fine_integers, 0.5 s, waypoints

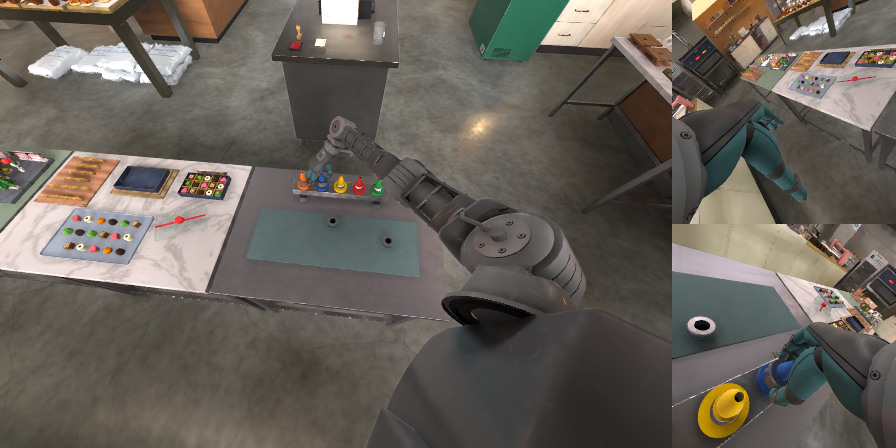R 547 -544 87, 0 0 -100, 52 85 0, 49, tips 15 15 124, 24 79 126, 6 78 125, -10 40 66. L 553 292 437, 0 0 -100, -100 0 0, 96, tips 15 12 123, 21 -106 124, 4 -106 125, -13 -107 122. Base. Head -60 62. Camera 193 -56 820, 24 -41 -88, -86 -50 0
54697,-54387,8692,8466,30249,5,4850,1498,1488,12420,2365,7857,12563,607,7819,12516,-978,4019,6565,55314,29239,43750,22217,-22211,13,9600,1512,1201,12308,2107,-10567,12423,401,-10620,12530,-1250,-10691,12154,0,0,0,-10424,10798

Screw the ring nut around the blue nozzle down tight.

54720,-54354,8657,8626,30210,-7,2633,1512,1649,12429,2364,7152,12566,605,6980,12520,-977,4038,6498,55285,29239,43731,22215,-22209,8,9600,1512,1201,12308,2108,-10567,12423,401,-10620,12530,-1250,-10691,12154,1,-8,4,-10411,10795
